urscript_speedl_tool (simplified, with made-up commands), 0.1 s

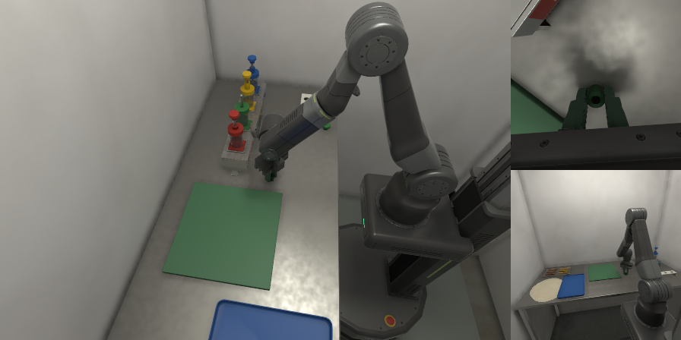R 39 808 611, 0 100 0, 75 0 66, 20. Base. Camera 824, -2 78 62, 100 2 0

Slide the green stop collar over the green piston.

speedl(in_tool([0.006, 0.003, -0.094, 0.00, 0.00, 0.00]), a=5)
rq_move(255)
set_base([0.000, 0.000, 0.00])
